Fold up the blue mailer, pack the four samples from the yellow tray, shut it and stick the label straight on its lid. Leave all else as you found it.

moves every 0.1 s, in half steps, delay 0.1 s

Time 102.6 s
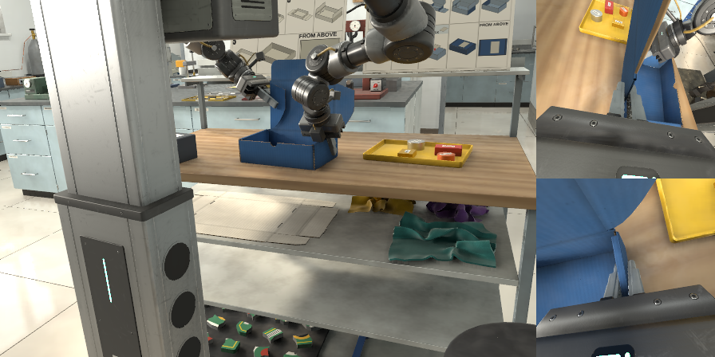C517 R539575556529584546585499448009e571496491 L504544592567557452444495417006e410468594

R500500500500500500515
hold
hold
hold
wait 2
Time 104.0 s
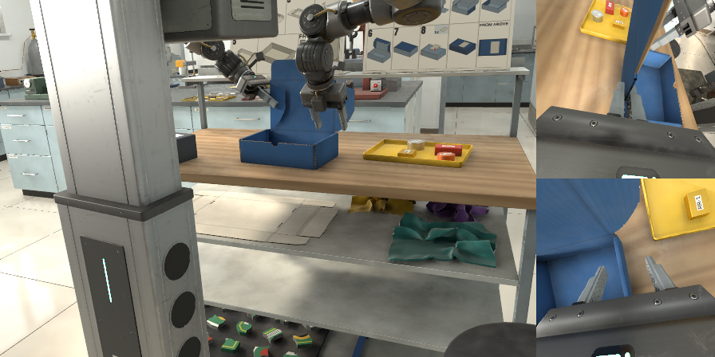C517 R541555548523589539585500448064e576478498 L504544592567556452445496417006e410468594

R625504497488498508500e570458428
R633510509e562492419
R633510512500496500500
R630516512
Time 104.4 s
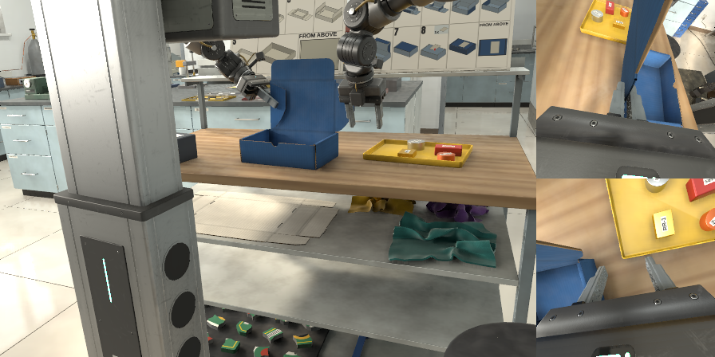C517 R565556547518593531586500449064e590467486 L504544592567556452445495417006e409468594

R623526512
R603544511
R580558507
R547544503
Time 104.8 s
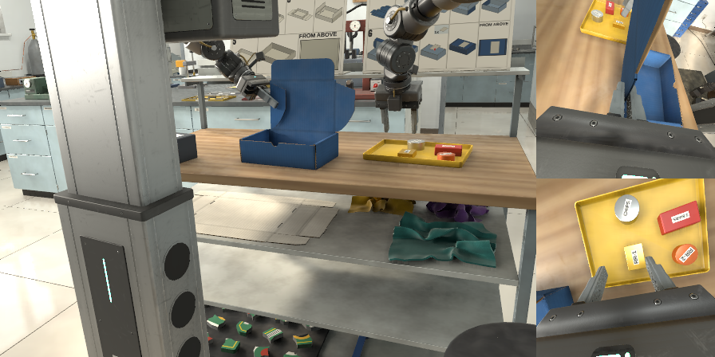C517 R588562549518593532587500450064e595469476 L504544592567556452445496417006e409468594

R518518500
hold
hold
R499500502
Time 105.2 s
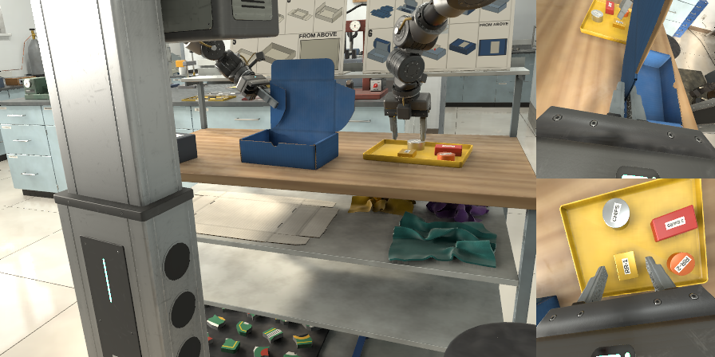C517 R592566549518593532587500450064e595472475 L504544592567556452445496417006e409468594

R499514502
R497538500501500498500
R498554499
R500552497
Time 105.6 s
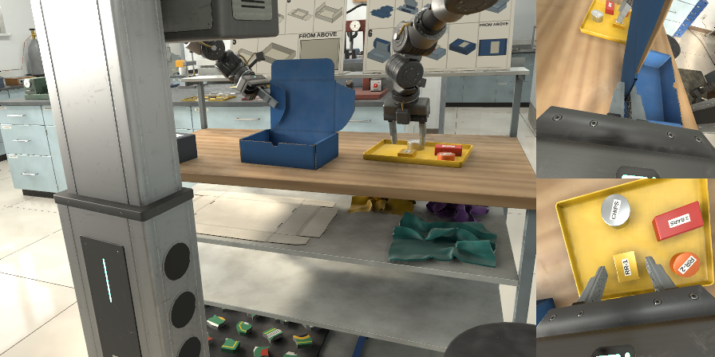C517 R592571549519593532587500450064e594474475 L504544592567556452445496417006e409468594

R500536500
R498518499
hold
hold
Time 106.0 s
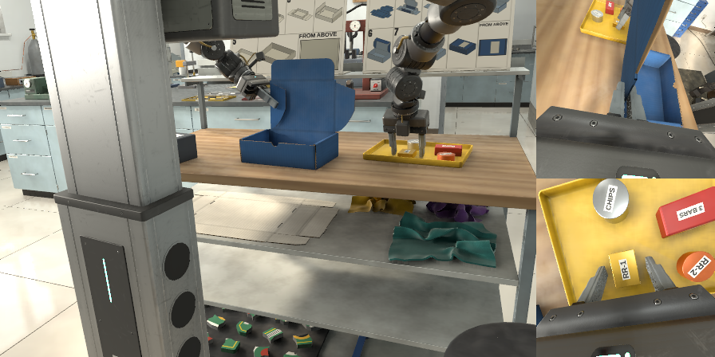C517 R592577549519593532587500450064e592479476 L504544592567556452445496417006e409468594

R500500500502500501466
hold
hold
hold
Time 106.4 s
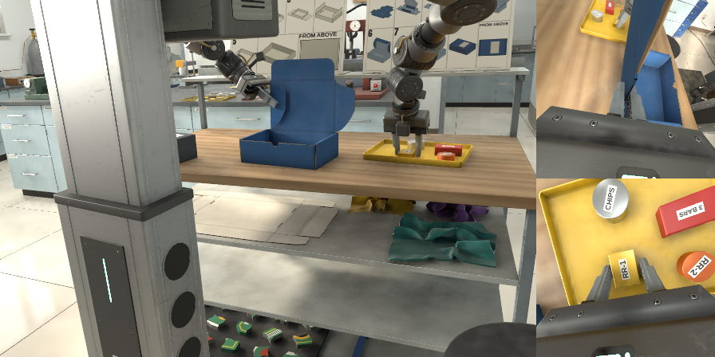C517 R592577549518593533587501450040e593479475 L504544592567556452445496417006e409468594

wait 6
R498498499
hold
hold
hold
R496462499
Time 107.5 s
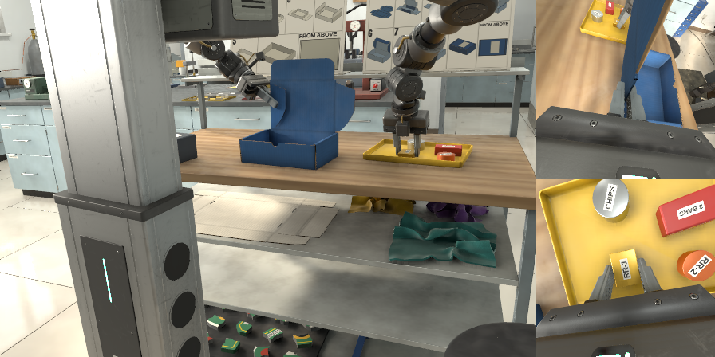C517 R592577549518593533587501450040e593479475 L504544592567556452445495417006e409468594

R487424500
R464396499501500498500
R439396496e512444507
R409420494e498454527
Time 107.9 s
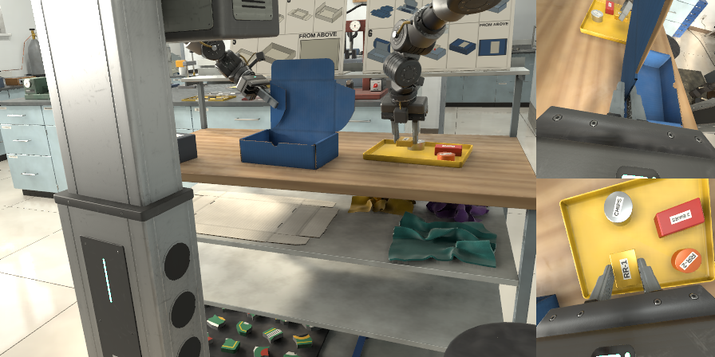C517 R589566549518593533587501450040e595473474 L504544592567556452445495417006e409468594

R389448493
R374476491
R371488492500502500500
R370496490
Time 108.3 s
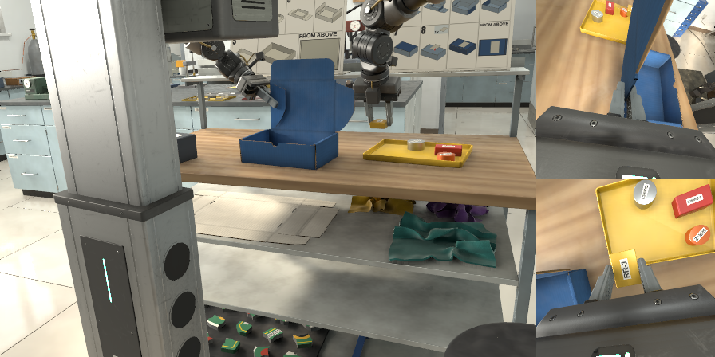C517 R569554547519592533587500450040e593467481 L504544592567556452445496417006e409468594

R370496496e430488593
R375498513e409464609
R383498538e399452611
R395502563e392466598
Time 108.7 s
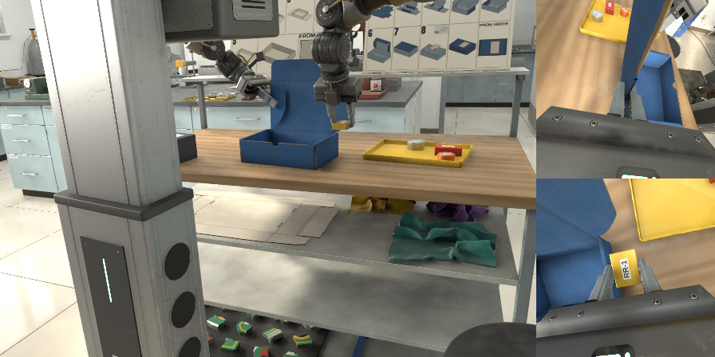C517 R543554547519592533586500449040e580465498 L504544592567556452445496417006e409468594

R411506582e398488576
R433530577e417520550
R449558561e432554529
R472586534e455576507
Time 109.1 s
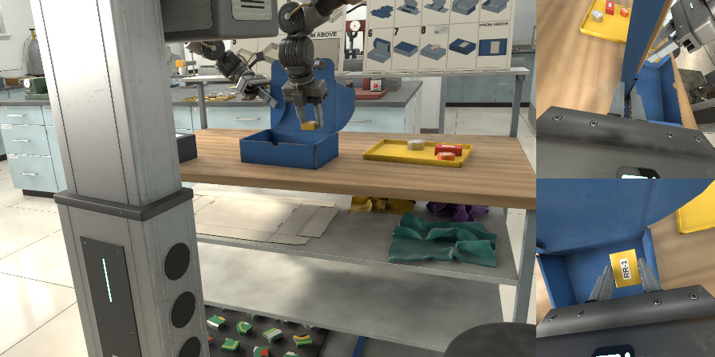C517 R525556561520592533586500449040e560463515 L504544592567556452445496417006e410468594

R490594512e474574494
R500576500
R503550497
R503524497
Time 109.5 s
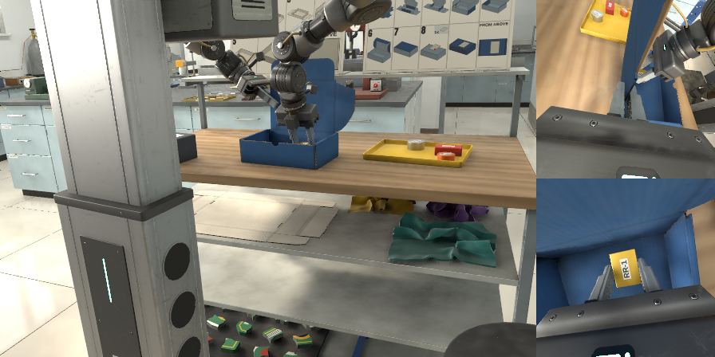C517 R521573565519592533586500449040e553476515 L504544592567556452445495417006e409468594

R503514497500502500514
R501506498500502500511
hold
hold
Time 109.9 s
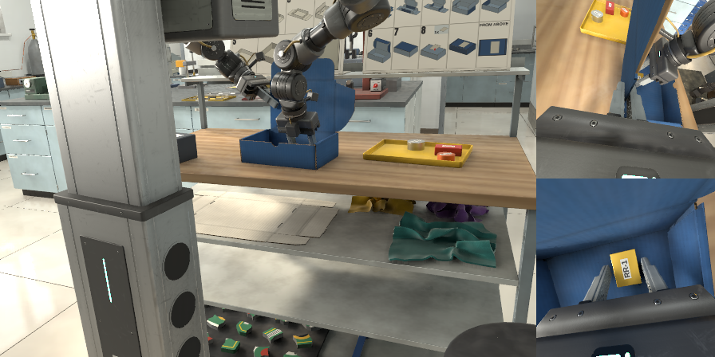C517 R522577565519592533586500449054e552479514 L504544592567556452445496417006e409468594

hold
hold
R500456500
R501414498500500500523
R508388494
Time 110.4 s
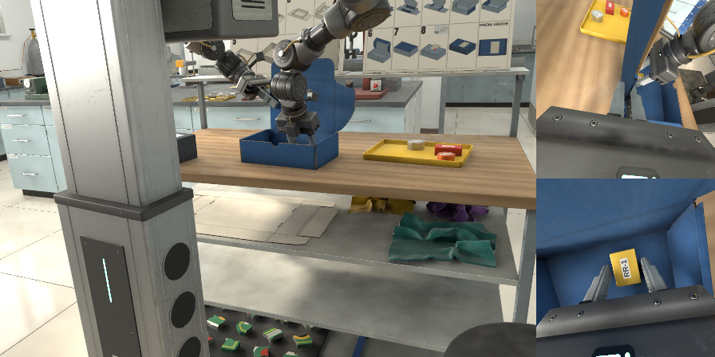C517 R521575565519592533586500449051e553477515 L504544592567556452445495417006e409468594

R519398477
R545428446e560444477
R571466418e582466454
R592490408e598484433
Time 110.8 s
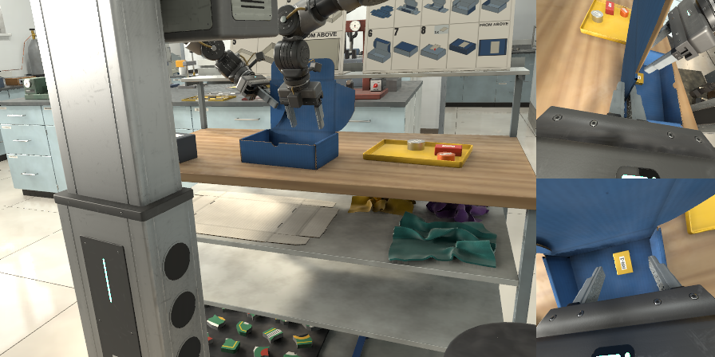C517 R525555560520592534586501449074e561465513 L504544592567556452445496417006e410468594

R605498415e602490418
R615504434e601492407
R625506453e593496398
R630508475e580492400
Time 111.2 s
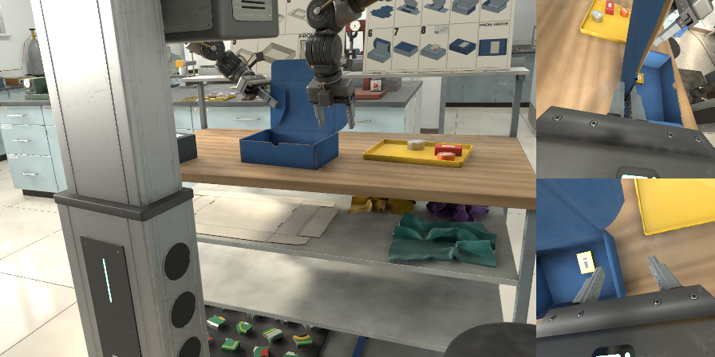C517 R545554544520592533586500449074e581462498 L504544592567556452445496417006e409468594

R630508494
R624506523
R615504549
R608502574501500498500
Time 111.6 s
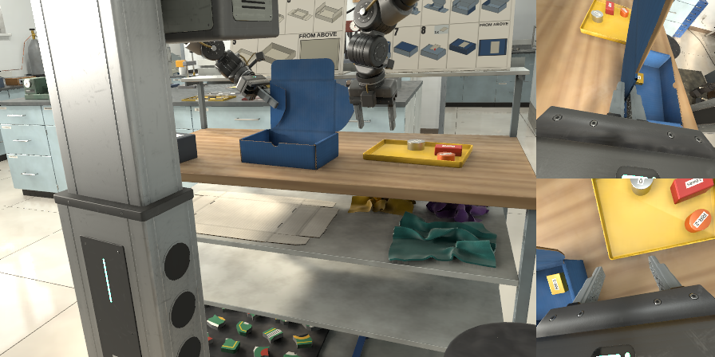C517 R571556542519592533586500449074e594461481 L504544592567556452445496417006e409468594

R600502586
R593508588
R586520585
R575540573
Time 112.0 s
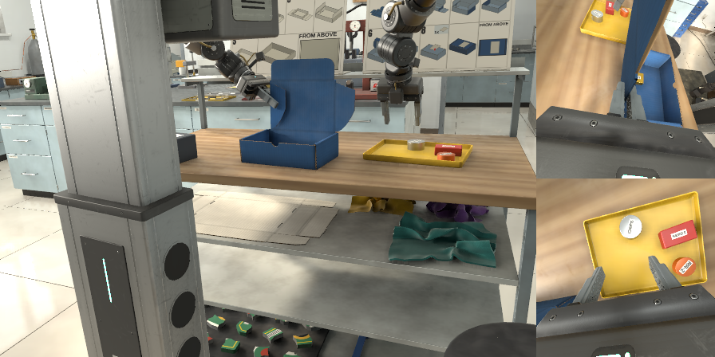C517 R594557560520592533586500449074e591463486 L504544592567556452445496417006e409468594

R559556557
R533542533
R510518513
hold
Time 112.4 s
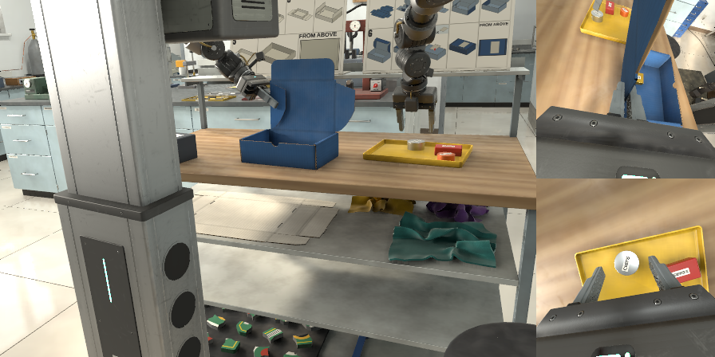C517 R604565569520592533586500449074e583470493 L504544592567556452445495417006e409468594

hold
hold
hold
R499502502
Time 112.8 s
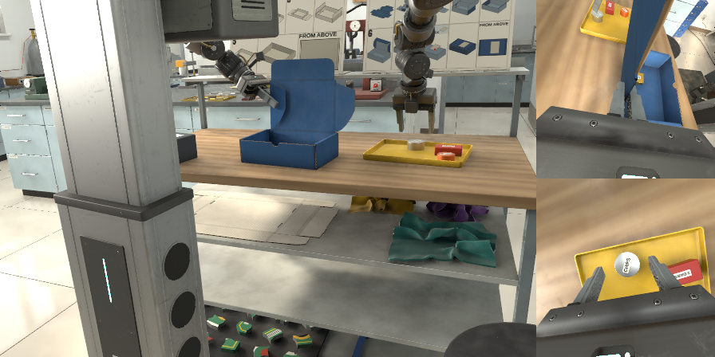C517 R604566570520592533586500449074e583470493 L504544592567556452445496417006e409468594

hold
hold
hold
R503526503
R506552502
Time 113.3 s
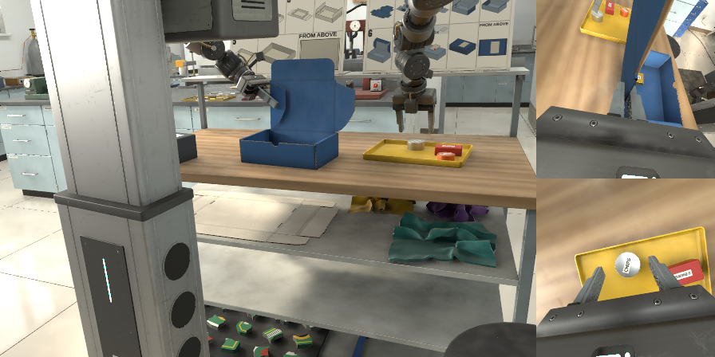C517 R604566570520592533586500448074e583470494 L504544592567556452445496417006e409468594

R504562501
R503548500
R500528500
hold
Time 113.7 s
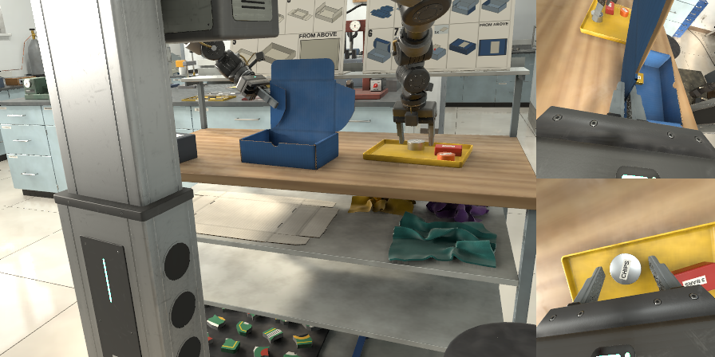C517 R605576570520592533586500449074e578478496 L504544592567556452445495417006e409468594

hold
R500498500500498500466
hold
R500500500500500500500
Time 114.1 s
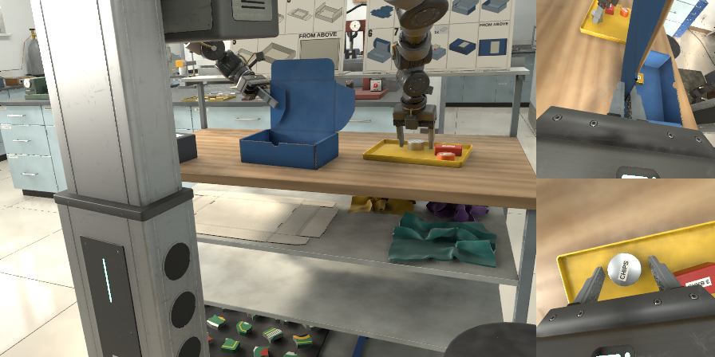C517 R605577570520592533586500449070e577479497 L504544592567556452445495417006e409468594

R500500500
hold
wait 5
R501500498
hold
